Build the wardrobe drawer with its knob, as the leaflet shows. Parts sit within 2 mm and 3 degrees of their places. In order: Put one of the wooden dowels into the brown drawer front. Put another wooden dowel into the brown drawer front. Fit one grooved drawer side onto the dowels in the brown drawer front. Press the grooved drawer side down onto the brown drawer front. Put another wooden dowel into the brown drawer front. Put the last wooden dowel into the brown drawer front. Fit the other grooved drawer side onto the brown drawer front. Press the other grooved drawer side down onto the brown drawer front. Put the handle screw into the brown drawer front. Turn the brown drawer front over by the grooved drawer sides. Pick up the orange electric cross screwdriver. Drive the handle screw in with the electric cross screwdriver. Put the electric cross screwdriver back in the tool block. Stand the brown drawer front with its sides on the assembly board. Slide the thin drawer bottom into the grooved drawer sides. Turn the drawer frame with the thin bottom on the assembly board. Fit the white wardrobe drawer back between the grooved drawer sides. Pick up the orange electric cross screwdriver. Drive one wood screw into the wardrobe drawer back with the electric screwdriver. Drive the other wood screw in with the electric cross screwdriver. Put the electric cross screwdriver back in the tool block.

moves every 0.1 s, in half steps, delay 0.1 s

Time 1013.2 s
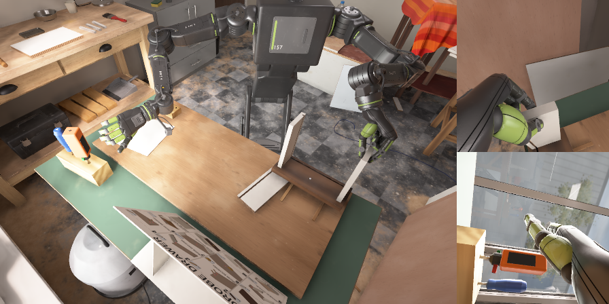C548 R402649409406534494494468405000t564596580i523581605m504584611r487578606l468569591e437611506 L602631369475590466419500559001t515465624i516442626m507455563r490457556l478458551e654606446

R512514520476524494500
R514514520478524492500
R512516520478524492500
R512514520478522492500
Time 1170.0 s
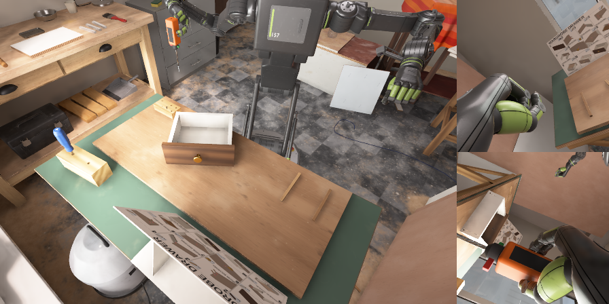C548 R444615541464527411593497462036t515522624i524572625m507572625r490543556l478542551e491640619 L633622413476587457542549576000t535435602i521458564m505460564r490463559l478462554e701594513

R522494492488486478500 L476506474504510500500
R526492492488484474500 L472506470506512498500
R528492492488482474500 L470506472506512498500
R528494492486482474500 L468506476506512498500
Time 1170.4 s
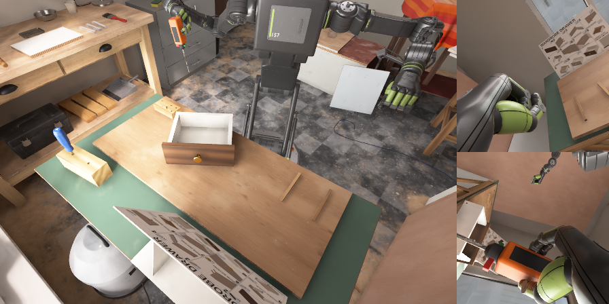C548 R450613539481524405594476476036t515521624i524572625m507572625r490543556l478542551e491642617 L627624407473589463549545574000t535435602i521458564m505460564r490463559l478462554e698599503

R528494492486482472500 L468506480506510498500
R528494492486482472500 L464506484504510498500
R528494494486484474500 L462506486504512500500
R530494494486484472500 L462506488504512500500
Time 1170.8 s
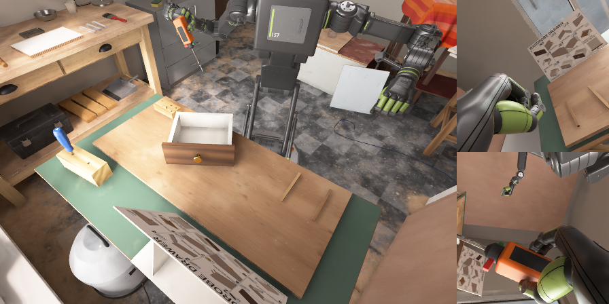C548 R456612538497517401590457490036t515521624i524572625m507572625r490543556l478542551e492644616 L620625404472591469555542572000t535435602i521458564m505460564r490463559l478462554e694602496

R530494492486482472500 L462506490504510498500
R528494492486482474500 L462506494504510496500
R526494494486482474500 L462506496504510498500
R522492496486482474500 L460506498502510498500
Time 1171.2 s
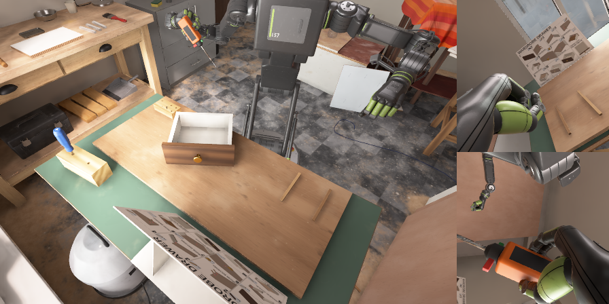C548 R463611537512505401579439507036t515521624i524572625m507572625r490543556l478542551e495649613 L611627403471592474562539568000t535435602i521458564m505460564r490463559l478462554e689605489

R520490498486482474500 L460508502502510498500
R516490500488480474500 L460508504502508498500
R512488502488480474500 L460506502502508498500
R512488502486480474500 L460506502504510498500
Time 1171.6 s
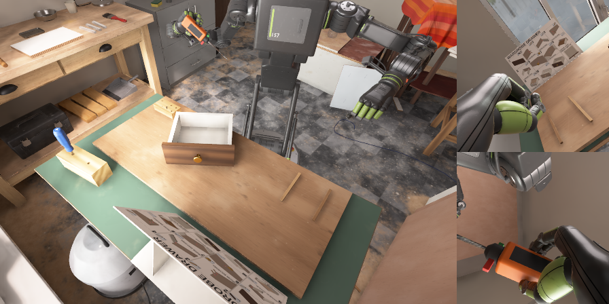C548 R468609536527492404563426524036t515521624i524572625m507572625r490543556l478542551e497652610 L602629403470593478567537565000t535435602i521458564m505460564r490463559l478462554e685607483

R512488500486482474500 L460506504504510498500
R514488500486482474500 L462506506502508498500e480498480
R514488502486480474500 L462506508502508498500
R514486502486480474500 L462506510502508498500
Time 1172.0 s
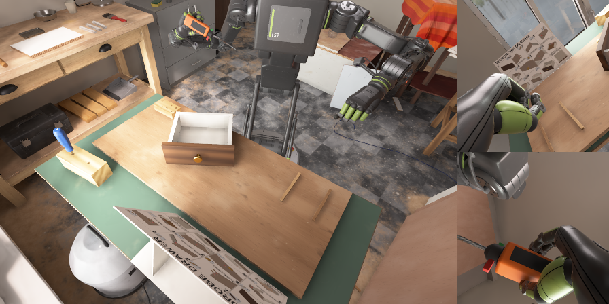C548 R471606537537475410542419540036t515521624i524572625m507572625r490543556l478542551e499655607 L593631404471594482572534561000t535435602i521458564m505460564r490463559l478462554e680608478

R514486500486480474500 L462508512500508498500
R514488500486480474500 L462506512500508498500
R514488502486482476500 L464508512502508498500
R512490500488482476500 L464506512502508498500
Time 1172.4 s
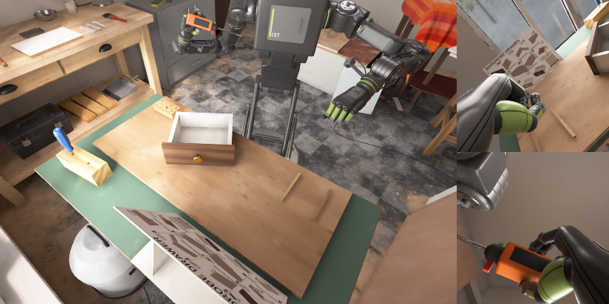C548 R474603538544458420518418553036t514521624i524572625m507572625r490543556l478542551e502659604 L584633406471595485576532556000t535435602i521458564m505460564r490463559l478462554e675609474

R510492498488480474500t507546478 L462506512502508498500
R506496496486478474500 L462506512500508498500
R502498494486478476500e506512484 L462506512500508498500
R502500492488480476500e500504496 L462506514502508498500
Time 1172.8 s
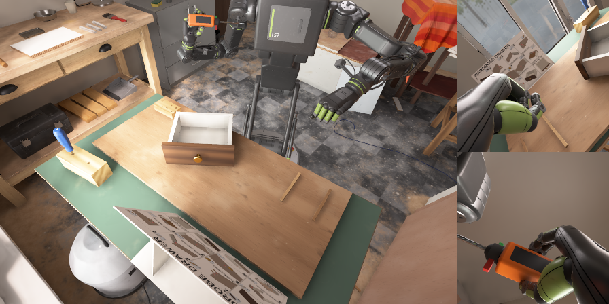C548 R475602537546440434490423563036t515521624i524572625m507572625r490543556l478542551e506663599 L575635409472595488581530551000t535435602i521458564m505460564r490463559l478462554e669610470

R502500492488480476500e500504496 L464508516502508498500
R500500494486478476500e498502494 L464508518500506498500
R500500494486478476500e496500498 L464506518500506498500
R502500494488478476500 L464506520500508500500
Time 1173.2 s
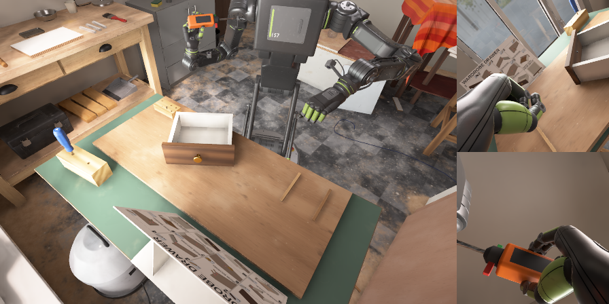C548 R475602536543426448466434567035t511521624i525571625m507572625r490543556l478542551e505663598 L567637412473596491584528547000t535435602i521458564m505460564r490463559l478462554e663611466

R502500494488478474500 L466508518500508498500
R504498494488478474500t513547478i497479494e504506494 L466506518502506498500
R504498492488478476500e492498500 L466506518502506498500e478496488
R502500490488478476500t517547478i496481494m498476491e496502494 L464506520500506498500
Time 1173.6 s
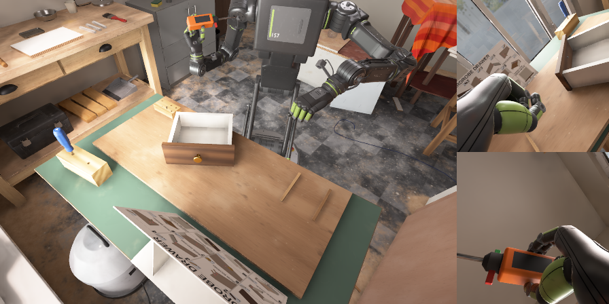C548 R475602535536416460447446565034t506522623i525569625m508573626r490543556l478542551e507664597 L560639416474596493586526543000t535435602i521458564m505460564r490463559l478462554e660612465

R504502488488476476500e498504492 L464504520500508498500
R506506484488476474500t521547478m497475490e494504490 L464508520500508498500
R508508480490476476500e500506486 L468506516500506500500
R506506486494484486500e504506490 L482502510
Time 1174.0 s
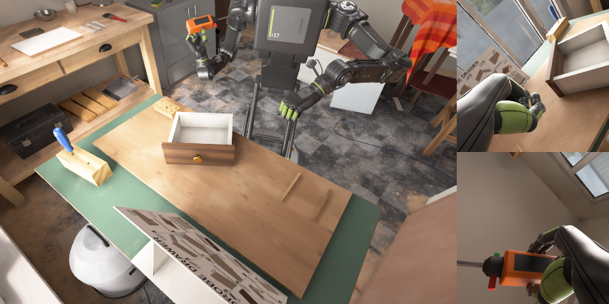C548 R475604531525407474428464559034t503522622i524569625m507574626r490543556l478542551e506665594 L551640420475597494589525538000t535435602i521458564m505460564r490463559l478462554e654612462

L496500506
Rt524547478
hold
hold
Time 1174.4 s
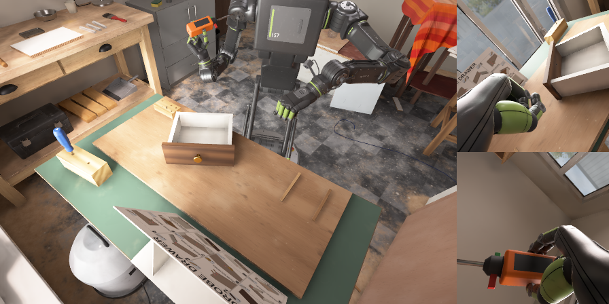C548 R475605530522406476425468557034t503522622i524569625m506574626r490543556l478542551e506666592 L550641420475597495589525538000t535435602i521458564m505460564r490463559l478462554e652612461

hold
R506502490496486490500t525547478i497481494 L486502508500504498500
R510510476492476478500e502510482 L470504518500506498500
R510514470490472474500e494508480 L464506522500506498500
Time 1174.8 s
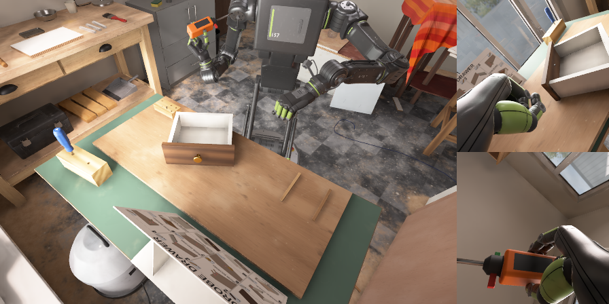C548 R476606527517403481418476552036t513521624i523571625m505572625r490543556l478542551e507668590 L546642422476597495590524536000t535435602i521458564m505460564r490463559l478462554e650612460

R508514470490474476500t516547477i498477493m499478491e498508478 L466506522500506498500
R508516470490476476500t503545479i499473492m500483493e496508474 L468504524500508498500
R510516472490476476500t497544480m501486494e492508476 L468506524500508498500
R510514472490476478500t493543480e498510474 L468506522500506498500
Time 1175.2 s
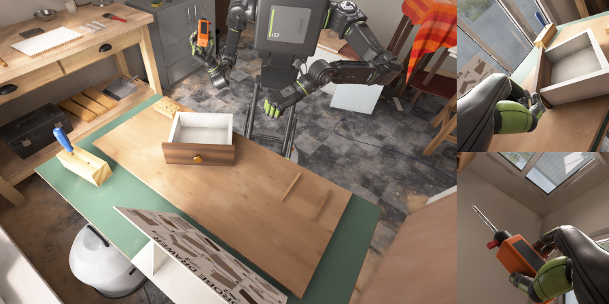C548 R476610521502401489408494538031t534524623i520574626m503566624r490543556l478542551e506669586 L540643426477597497592523531000t535435602i521458564m505460564r490463559l478462554e645613459

R510512470490476478500t491543481e498508472 L468506524500506498500
R514514466490476478500t489543481e494506472 L468506524498506498500
R520516464492476478500e500508470 L468506524498506498500
R526518460494476478500t489543480i501472491m501485493e498510468 L468506524500506500500
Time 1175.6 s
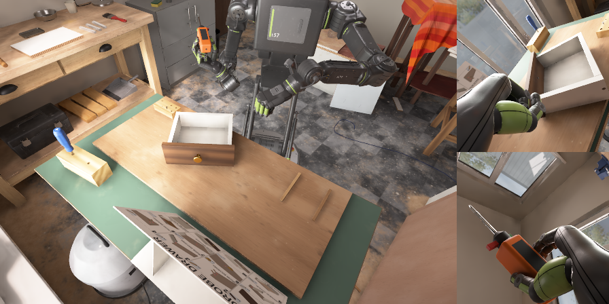C548 R478614514486401496403513520032t530524623i520574626m504568625r490543556l478542551e505671580 L532645431479598497594521527000t535435602i521458564m505460564r490463559l478462554e639613458

R533520456494474478500t490543480m501483493e500508466 L468506524500506500500
R539522452496474478500e496506460 L468506524500506498500
R539522452496474478500t495544480i498473492m500479492e498508460 L468506524500508498500
R539520452496474478500e497506456 L468506524500508498500
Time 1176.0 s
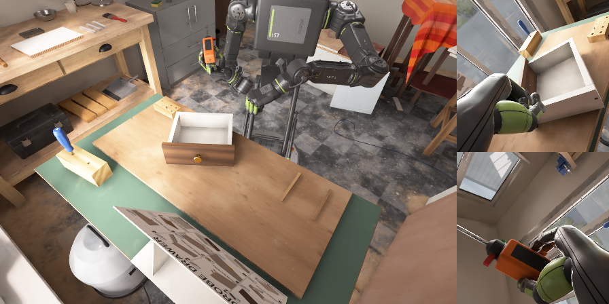C548 R485620503469405496405531500035t517522624i524573626m506572626r490543556l478542551e506673572 L525647436480598499595520522000t535435602i521458564m505460564r490463559l478462554e632614457

R539520452496474478500i497475493m499476490e505506458 L468504524500506498500
R539520452496474480500 L468504526498506498500
R539522452494474480500 L470506528498506498500
R541522453496472480500 L472504528498506500500
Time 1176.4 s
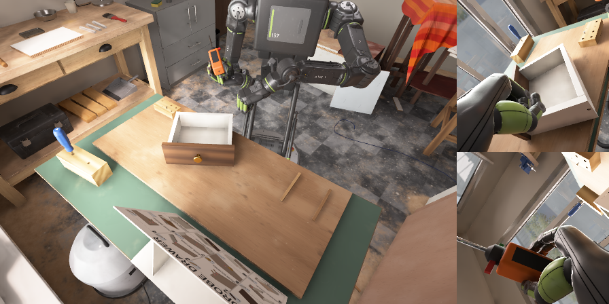C548 R494627491453412491415548477035t512522624i523573626m505573626r490543556l478542551e510674562 L516649442482598499597518516000t535435602i521458564m505460564r490463559l478462554e623614457

R547522453498472480500 L472504528500506500500
R555522455500472480500 L470504528500506498500
R563524457502470480500 L470504528498506498500
R571526457502470482500 L470504528498506498500
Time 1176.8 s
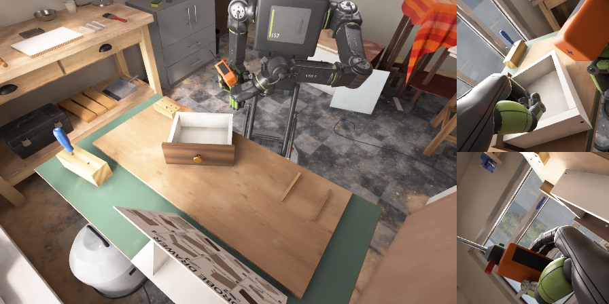C548 R505633479443421480431560460035t512522624i523573626m504573626r490543556l478542551e518675558 L510650447483599500598517511000t535435602i521458564m505460564r490463559l478462554e617615457

R573528459504470484500 L470506528500506498500
R575528459504470484500e514498476 L470504530500508498500
R575528459504470484500e498498464 L470504530498508498500
R573526459504470484500t507544481e493496456 L470504528498506500500
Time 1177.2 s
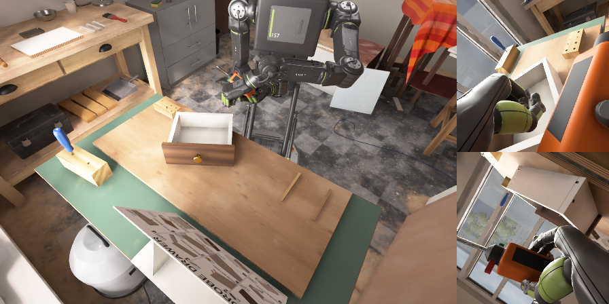C548 R522641469439429464450569448035t512522624i523573626m504573626r490543556l478542551e522675553 L503652453485599500599515506000t535435602i521458564m505460564r490463559l478462554e609615459

R572528461504470484500e491496454 L470506528500506500500
R574532467506470486500e493496460 L472506528500506498500
R576538473510468488500e492494464 L474506526498506498500
R580542481512468492500e496494474 L480508520
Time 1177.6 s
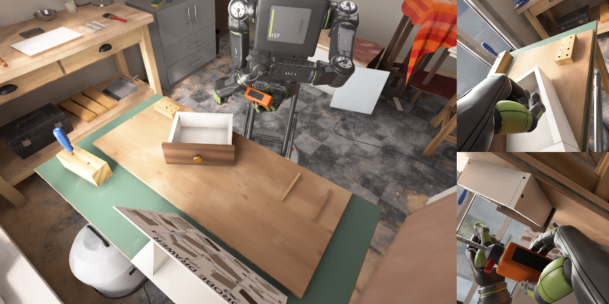C548 R537648461441437449469575442036t512522624i523573626m504573626r490543556l478542551e522674546 L497654458486599501599514502000t535435602i521458564m505460564r490463559l478462554e604615460

R582546487514468494500e494494472 L486512514500502500500
R582548491514468496500e492492462 L494516508500502500500
R580550491514468496500e493490458 L498518504
R574548491514470496500t507544480e493486454 L500518502
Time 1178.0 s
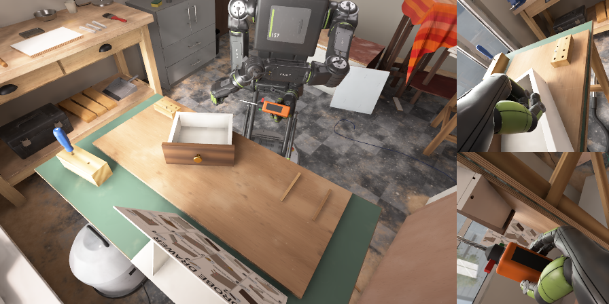C548 R558661457455447428488583445036t512522624i523573626m504573626r490543556l478542551e520672537 L494658460486599500599514500000t535435602i521458564m505460564r490463559l478462554e600617461

R562544491512474498500e493484450 L502518502
R536540494508482498500e490490468 L502518502
R510534498506488498500e488498492 L502520502
R490528500e482502504 L500518502
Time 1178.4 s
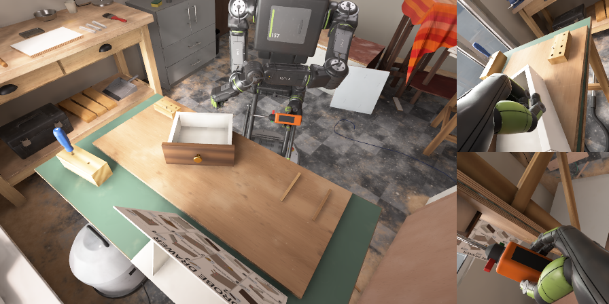C548 R567670455465452420497586450036t513522624i523573626m504573626r490543556l478542551e519670530 L494662460486599500599514500000t535435602i521458564m505460564r490463559l478462554e600619462

R482524502e482502506 L500516502
R482518504 L500510504
R488510502 L500506504
hold
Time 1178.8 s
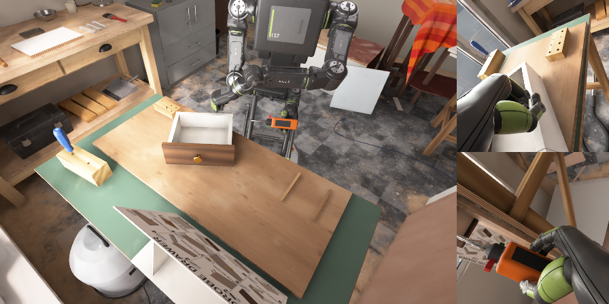C548 R564676456466453418498587451036t513522624i523573626m504573626r490543556l478542551e515670532 L494665460486599500599514500000t535435602i521458564m505460564r490463559l478462554e600621463

hold
hold
hold
hold
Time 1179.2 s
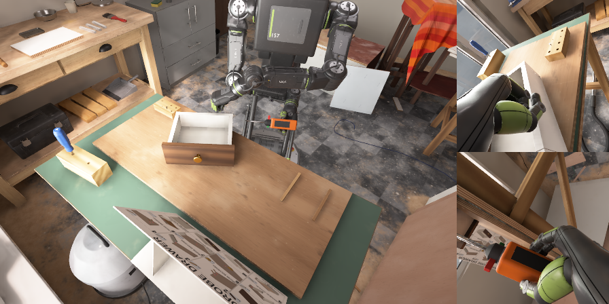C548 R564676455466453418498587451036t513522624i523573626m504573626r490543556l478542551e515670532 L494665460486599500599514500000t535435602i521458564m505460564r490463559l478462554e600621463

R502496504
R502496506
hold
hold
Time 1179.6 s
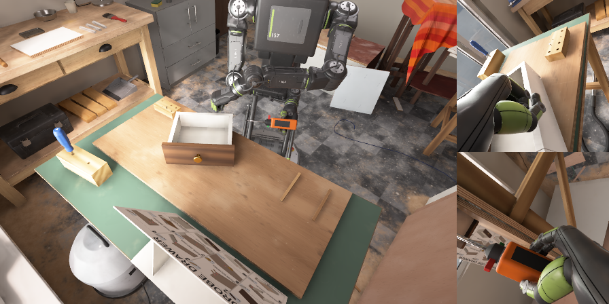C548 R564676456466453418498587451036t513522624i523573626m504573626r490543556l478542551e515670532 L494665460486599500599514500000t535435602i521458564m505460564r490463559l478462554e600621463

hold
R496502506500498506500 L508496500500498504500
R492508512502494512500 L516492496500496508500
R486518522502490518500 L528488494500496512500
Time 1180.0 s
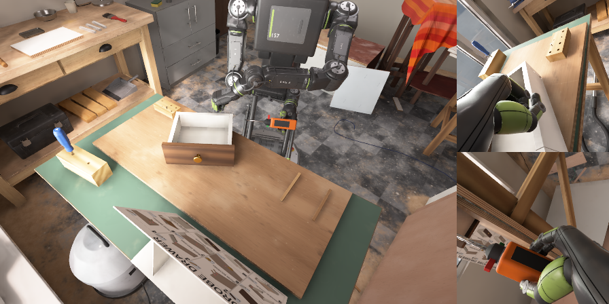C548 R563676457469452418496587451036t513522624i523573626m504573626r490543556l478542551e515670533 L495665460484599500599516501000t535435602i521458564m505460564r490463559l478462554e602622463

R480526530504486524500 L538484492500494518500
R478530536506484528500 L544480491500492522500e570516493
R476530536504484528500 L544480491502492522500
R474530538504482528500e444492511 L544482491502492524500
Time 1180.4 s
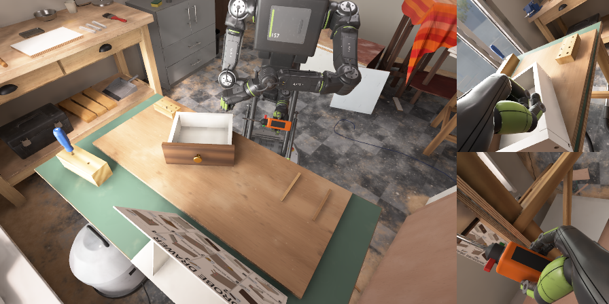C548 R559684464489451414484587453036t513522624i523573626m504573626r490543556l478542551e503670537 L504661457468595499595532507000t535435602i521458564m505460564r490463559l478462554e618626461

R473530542504482530500t507544480m501476489e444490511 L546482491500492524500
R473532544504482530500e448488515 L546480489500490522500
R473530546502482528500 L544482491500492522500
R469530546502482528500 L544482491500492522500
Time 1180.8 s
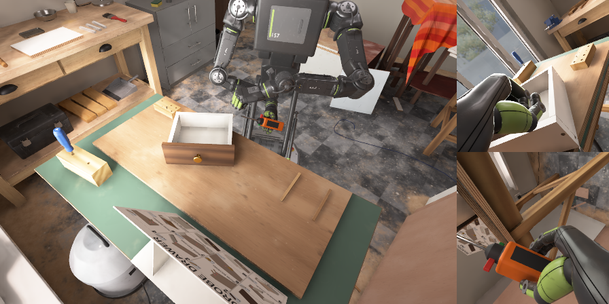C548 R555690472510453412473584452036t514522624i524573626m506573625r490543556l478542551e493669540 L512657455454589496588546512000t535435602i521458564m505460564r490463559l478462554e629631463

R467534548502480528500 L544482491500492522500
R465534550500480528500 L544482491502492524500
R463536552498480528500 L544482491502492524500
R459538551498478526500e454478511 L544482491500492522500
